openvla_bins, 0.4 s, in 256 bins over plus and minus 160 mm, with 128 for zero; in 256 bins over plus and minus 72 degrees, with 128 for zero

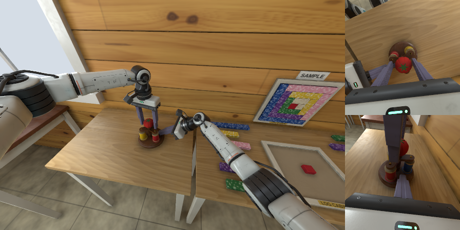R -65 100 672, -75 30 59, 33 -61 72, 0. L -122 46 612, 0 77 64, -93 -24 28, 69. Base. Camera 548, 0 -77 -64

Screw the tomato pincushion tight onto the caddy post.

128 128 128 128 128 128 0 127 128 129 128 128 128 138 128 128 128
